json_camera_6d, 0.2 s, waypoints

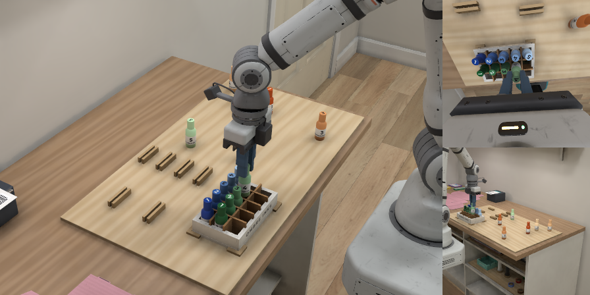R 48 41 1282, -3 82 58, 51 -48 71, 16. Camera 894, 3 -82 -58
{"arm": {"position": [0.048, 0.041, 1.282], "rotation": [-0.858, -0.317, 0.405, 0.513, -0.481, 0.711], "gripper": 0.016}}

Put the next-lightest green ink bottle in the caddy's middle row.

{"arm": {"position": [0.049, 0.050, 1.289], "rotation": [-0.858, -0.317, 0.405, 0.513, -0.481, 0.711], "gripper": 0.000}}
